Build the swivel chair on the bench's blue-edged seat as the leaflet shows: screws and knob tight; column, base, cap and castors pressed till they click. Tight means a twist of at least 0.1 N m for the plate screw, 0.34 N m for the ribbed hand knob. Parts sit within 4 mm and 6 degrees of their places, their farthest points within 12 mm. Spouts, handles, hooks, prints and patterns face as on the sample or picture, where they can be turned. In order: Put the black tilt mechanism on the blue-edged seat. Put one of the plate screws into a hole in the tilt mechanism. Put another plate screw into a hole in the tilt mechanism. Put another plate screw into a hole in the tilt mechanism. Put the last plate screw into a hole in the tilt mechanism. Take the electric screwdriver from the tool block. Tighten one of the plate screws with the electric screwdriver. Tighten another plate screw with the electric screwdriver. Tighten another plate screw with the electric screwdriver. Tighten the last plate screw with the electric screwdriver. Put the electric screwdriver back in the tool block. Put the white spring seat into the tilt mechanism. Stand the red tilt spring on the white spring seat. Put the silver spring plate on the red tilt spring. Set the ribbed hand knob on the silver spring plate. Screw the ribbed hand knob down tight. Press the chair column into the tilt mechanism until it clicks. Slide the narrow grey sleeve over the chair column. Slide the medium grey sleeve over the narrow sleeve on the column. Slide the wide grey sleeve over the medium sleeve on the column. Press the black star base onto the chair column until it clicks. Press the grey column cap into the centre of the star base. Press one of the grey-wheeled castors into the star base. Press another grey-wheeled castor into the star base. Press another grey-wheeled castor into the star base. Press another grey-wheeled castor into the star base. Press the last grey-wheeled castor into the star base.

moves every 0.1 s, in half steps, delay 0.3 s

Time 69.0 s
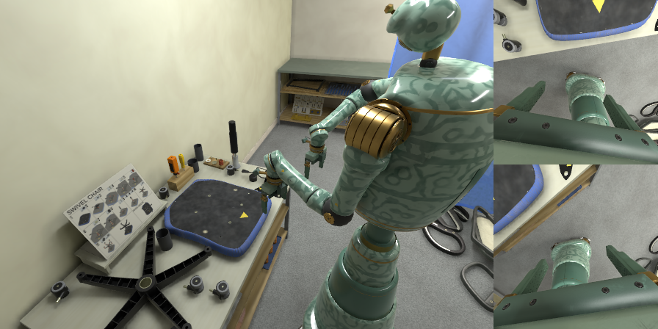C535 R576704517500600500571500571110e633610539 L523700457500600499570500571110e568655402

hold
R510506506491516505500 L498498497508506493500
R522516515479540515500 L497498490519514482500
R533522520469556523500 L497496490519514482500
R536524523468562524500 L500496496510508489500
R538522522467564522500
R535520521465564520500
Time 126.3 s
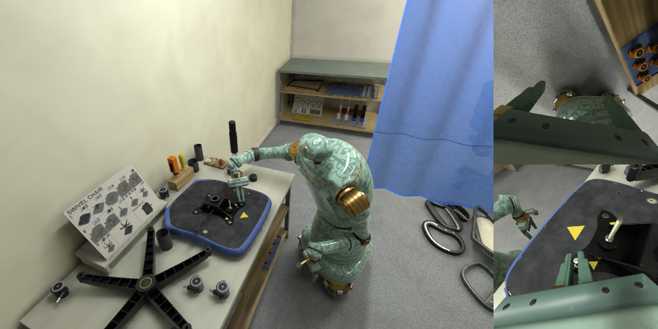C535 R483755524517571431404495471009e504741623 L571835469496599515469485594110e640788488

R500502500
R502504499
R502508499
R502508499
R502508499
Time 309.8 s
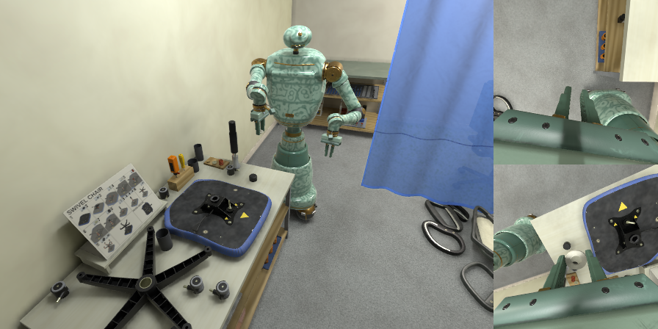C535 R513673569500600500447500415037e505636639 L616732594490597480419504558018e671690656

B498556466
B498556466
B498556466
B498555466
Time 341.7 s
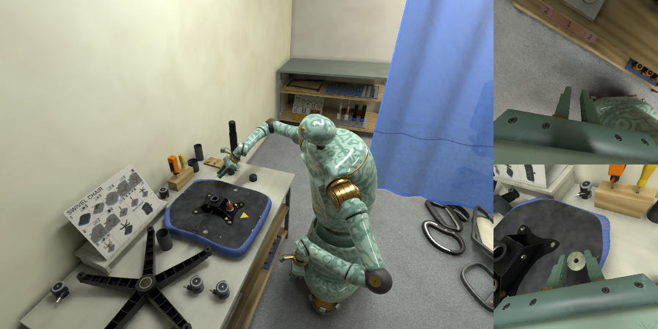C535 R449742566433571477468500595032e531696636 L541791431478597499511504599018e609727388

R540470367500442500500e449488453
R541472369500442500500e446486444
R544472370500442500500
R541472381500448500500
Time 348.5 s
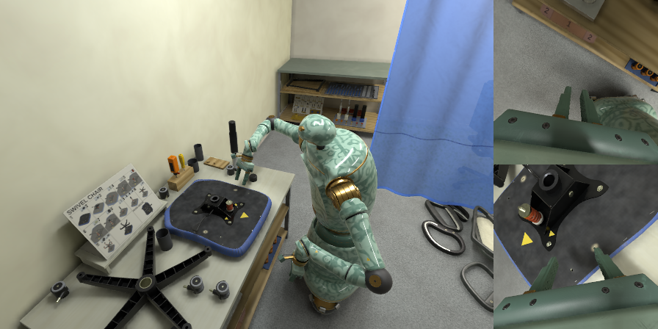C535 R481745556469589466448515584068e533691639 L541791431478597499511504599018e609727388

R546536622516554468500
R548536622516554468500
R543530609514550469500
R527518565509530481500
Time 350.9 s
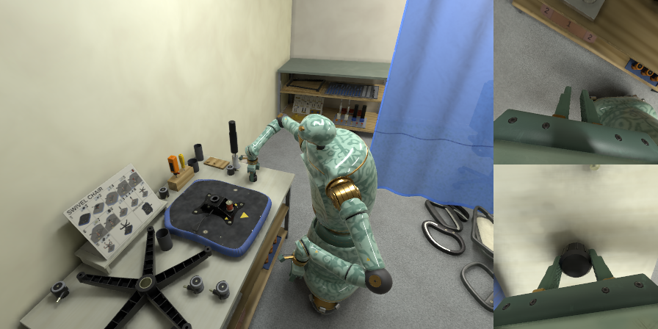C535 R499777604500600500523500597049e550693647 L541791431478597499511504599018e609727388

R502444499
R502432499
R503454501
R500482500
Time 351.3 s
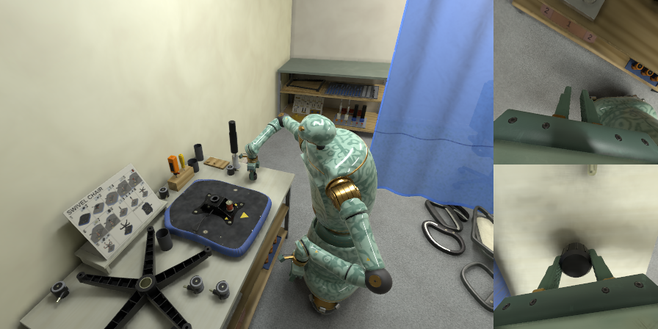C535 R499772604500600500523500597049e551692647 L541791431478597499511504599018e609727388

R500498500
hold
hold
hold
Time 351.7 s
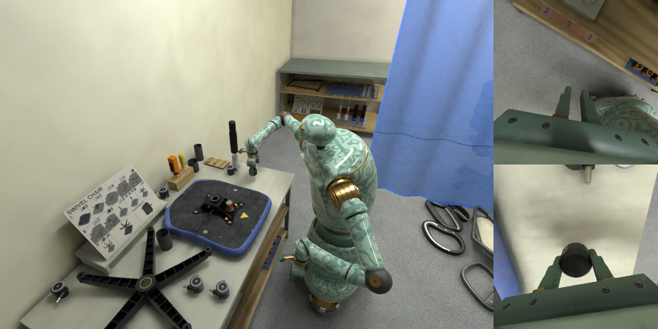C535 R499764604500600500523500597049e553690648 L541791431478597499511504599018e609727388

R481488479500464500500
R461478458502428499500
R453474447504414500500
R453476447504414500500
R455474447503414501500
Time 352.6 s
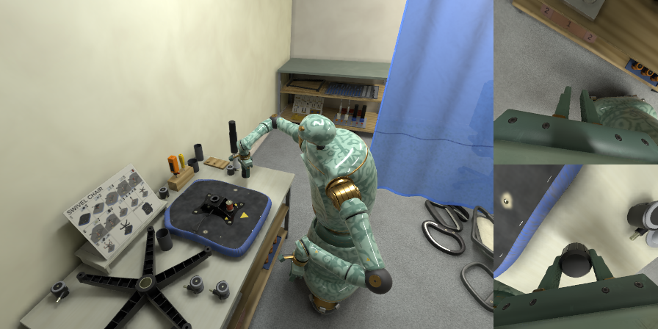C535 R486758589500600502445498583049e537691641 L541791431478597499511504599018e609727388

R464476438502412499500
R465476437502414499500
R466476434500414500500
R472476433500414500500
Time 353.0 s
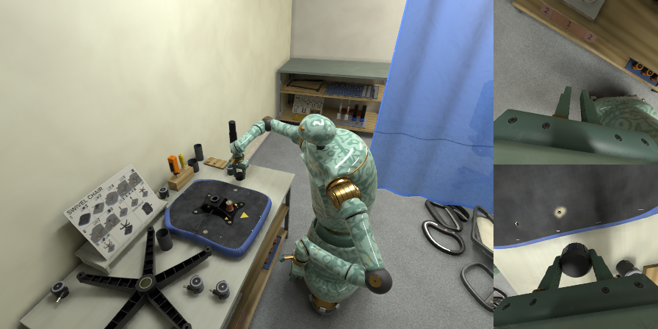C535 R477753576499600504406498533049e525690632 L541791431478597499511504599018e609727388

R476474431502414499500
R477474430502414499500
R479474429499412498500
R485474430499412498500
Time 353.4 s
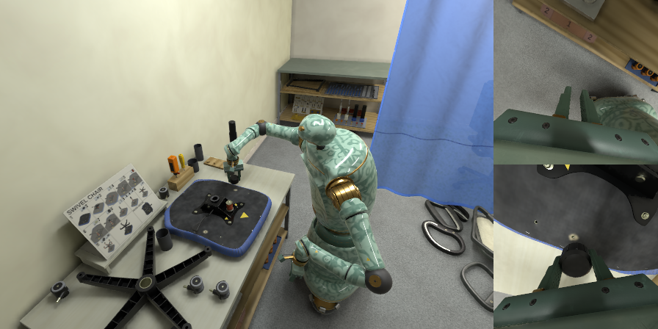C535 R471748562498600503404499470049e515691621 L541791431478597499511504599018e609727388

R488472428500414500500
R491470426500414500500
R494470427499414498500
R498470429499414498500
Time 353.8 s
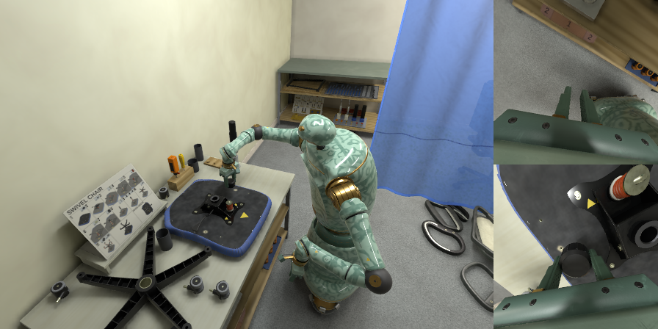C535 R467743547498600502442501419049e507692608 L541791431478597499511504599018e609727388

R501468427498412501500
R502468429498414501500
R505468430500414500500
R509470432500414500500
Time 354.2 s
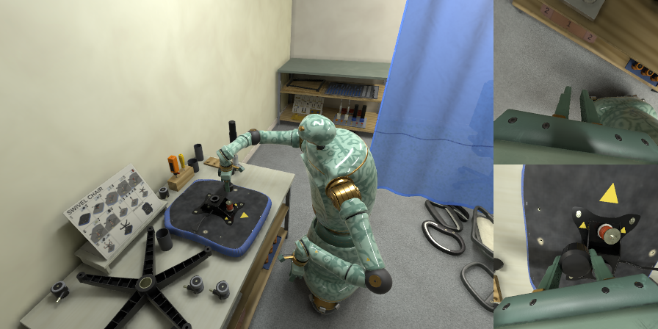C535 R466736531499600501502501400049e502692595 L541791431478597499511504599018e609727388

R509470437500418500500
R507480461500450500500
R504492486500482500500
hold
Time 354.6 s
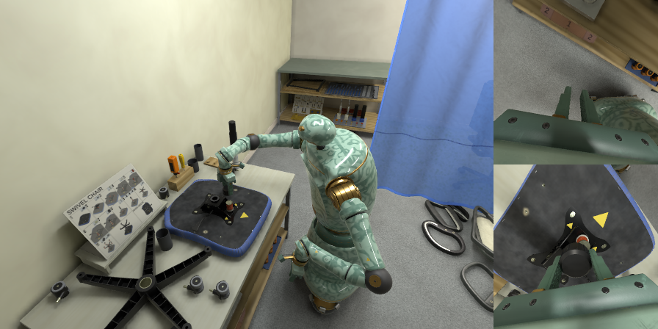C535 R467730516499600500562501421049e499692581 L541791431478597499511504599018e609727388

hold
R501522502
R502542503
R502546503
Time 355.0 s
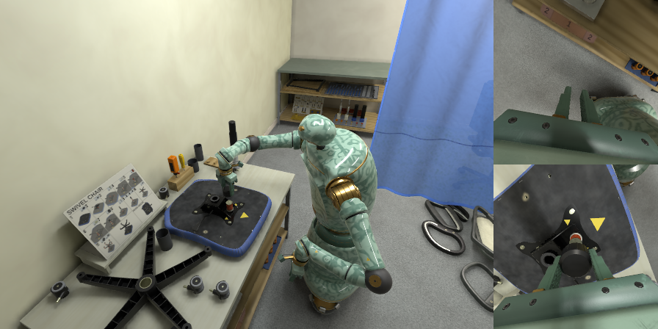C535 R467728513499600500573501431049e499692576 L541791431478597499511504599018e609727388

R501534502
R500524500
R500518500
R502510499
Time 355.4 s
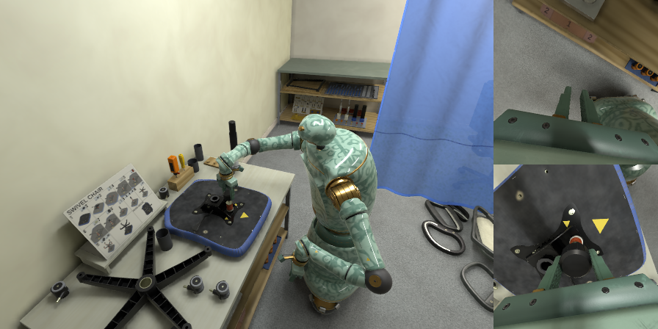C535 R467736513499600500573501431049e499697576 L541791431478597499511504599018e609727388

R503502501
hold
hold
hold
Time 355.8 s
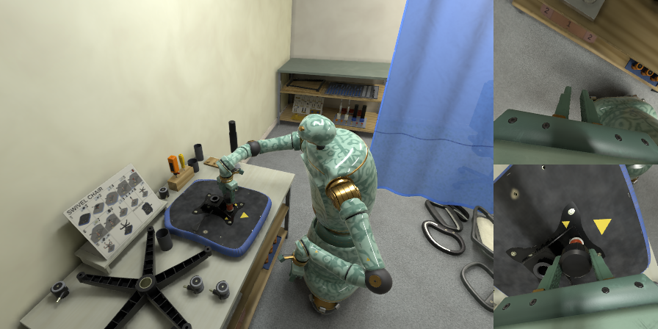C535 R467740513499600500573501431049e500700576 L541791431478597499511504599018e609727388

R500502500
R502508499
R502510499
R501510502
R501510502
R501510502
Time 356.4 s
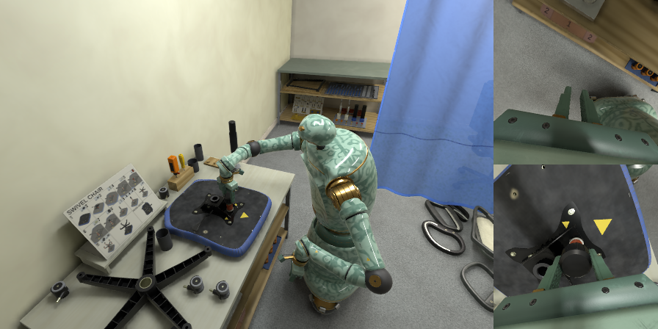C535 R468741513499600500572501431049e500701576 L541791431478597499511504599018e609727388

R501498502
hold
hold
hold
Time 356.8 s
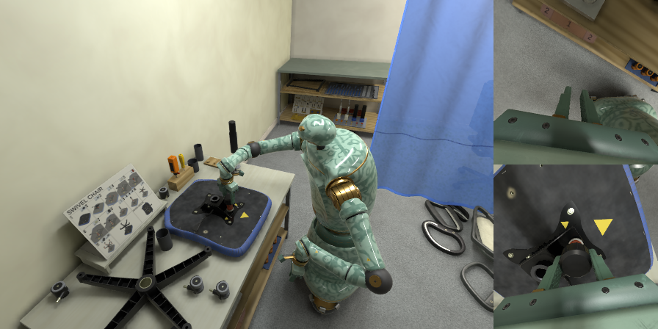C535 R468742513499600500573501431049e500702576 L541791431478597499511504599018e609727388

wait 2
R501498502498544501500
R501498502498590501500
R501498502497610499500
R501498502497612499500
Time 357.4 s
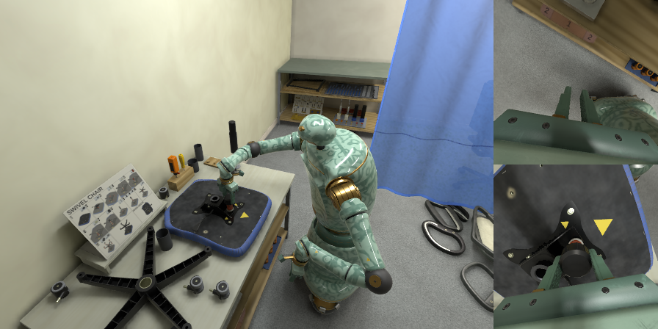C535 R468742513499600500573501431049e500702576 L541791431478597499511504599018e609727388

R501498502497612499500
R501498502497612499500
R501498502498610501500
R501498502497610502500
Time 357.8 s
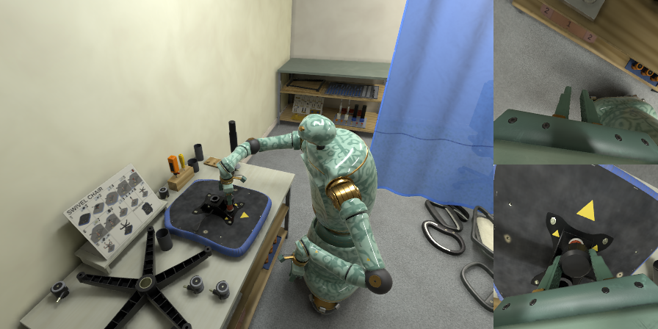C535 R468742513499600501509501400049e499697578 L541791431478597499511504599018e609727388

R501498502497612502500
R501498502497612502500
R501498502497610502500
R500498500497610502500
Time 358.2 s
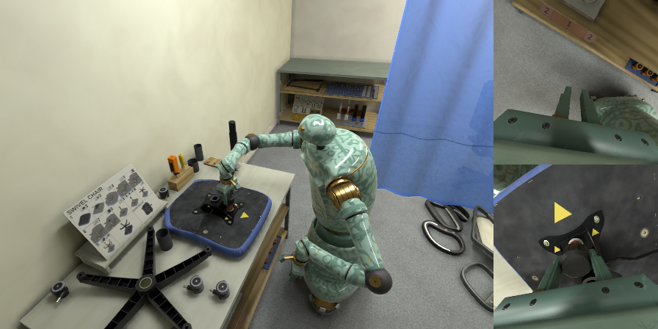C535 R468742513500600501434501425049e499690578 L541791431478597499511504599018e609727388

R500498500497610502500
R500498500497612502500
R500498500497612502500
R500498500497610502500
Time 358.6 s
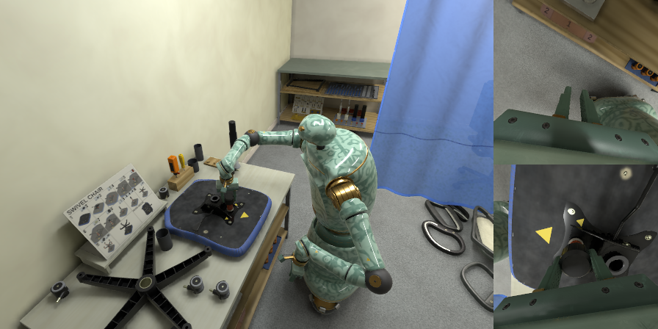C535 R468742513500600501400500497049e499684578 L541791431478597499511504599018e609727388

R500498500499610503500
R500498500498610501500
R500498500499612503500
R500498500499612503500
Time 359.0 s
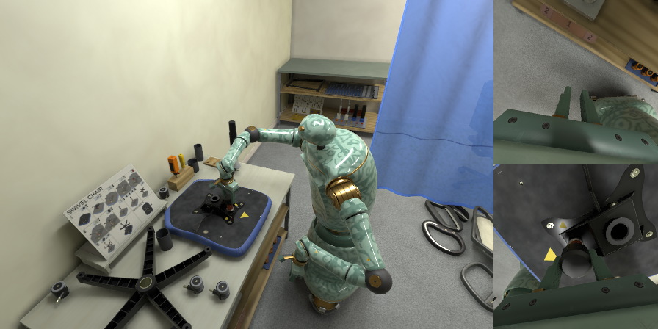C535 R468743513500600501429500571049e500678578 L541791431478597499511504599018e609727388

R500498500498610501500
R500498500499610503500e508462486
R500498500499610503500
R500498500498610501500
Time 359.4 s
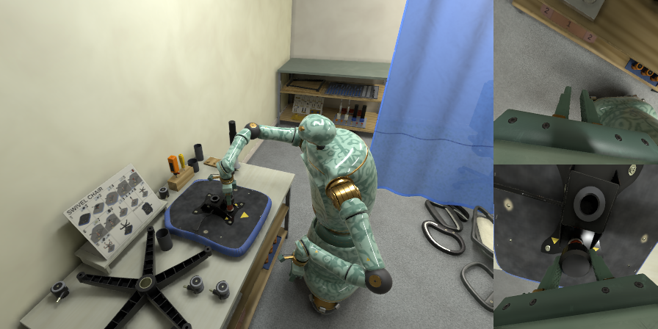C535 R468743513500600500503500600049e500672576 L541791431478597499511504599018e609727388

R500498500498610501500
R500498500498604501500
R500498500498564504500
R499498498498524504500
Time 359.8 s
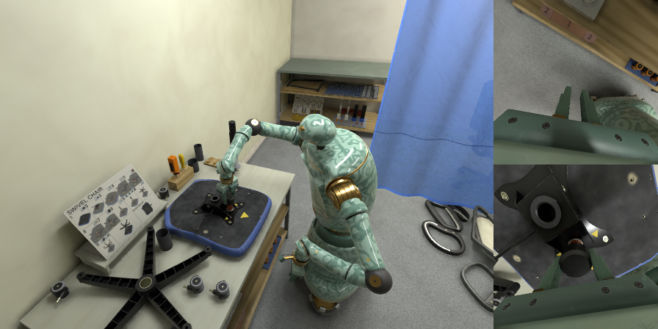C535 R468743513500600500575500567049e502665573 L541791431478597499511504599018e609727388

hold
hold
R500498500498496501513
R500498500498492501500
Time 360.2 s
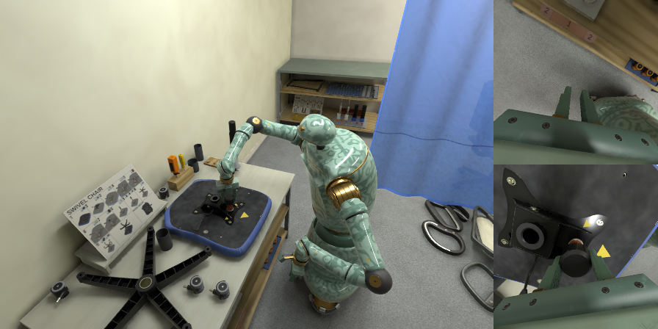C535 R468743514500600500597500523049e503661571 L541791431478597499511504599018e609727388

R500498500498492501500
R500500500498484501500
R502498499501450502500e498508508
R502498499501412502500
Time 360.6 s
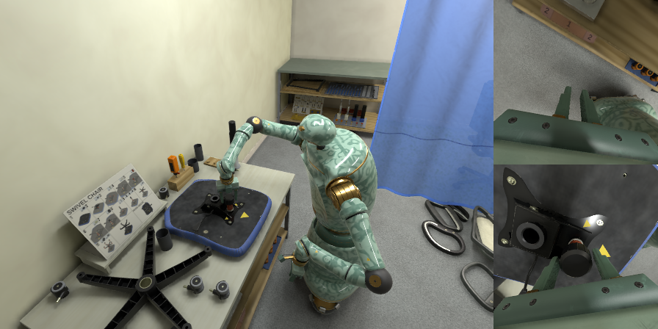C535 R468743513500600500597500525062e503661571 L541791431478597499511504599018e609727388

R500500500501394502500
R499500503501390502500
R501500502501390502500
R503498501502390499500
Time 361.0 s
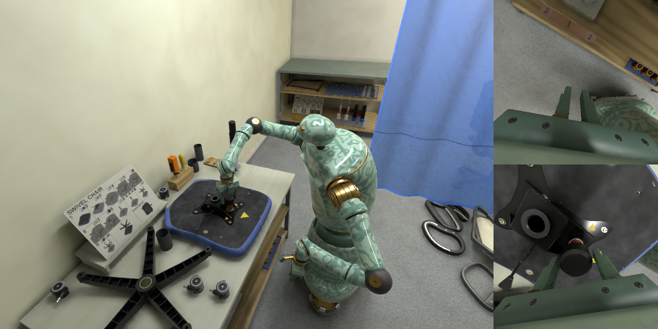C535 R468742513499600500582501557062e502664573 L541791431478597499511504599018e609727388

R500500500503390501500e495528507
R500500500501390502500
R501498502501390502500
R501500502500390500500
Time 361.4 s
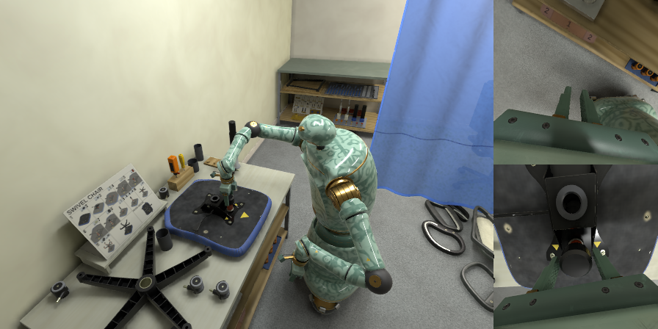C535 R468742513499600500515500599062e501671577 L541791431478597499511504599018e609727388

R502500499502390499500
R502500499503390501500
R502498499501388502500
R501498502501390502500
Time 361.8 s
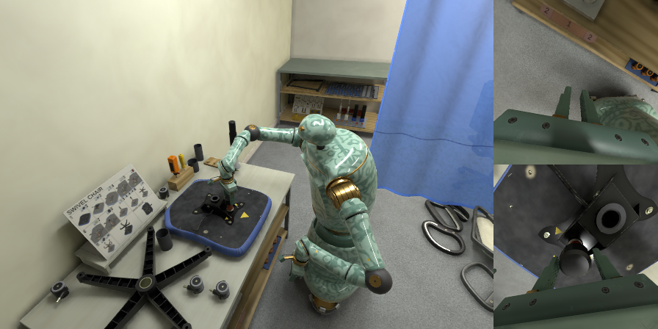C535 R467742513499600500438500578062e500678578 L541791431478597499511504599018e609727388

R501500502501390502500
R501500502500390500500
R501500502500390500500
R500500500501390502500
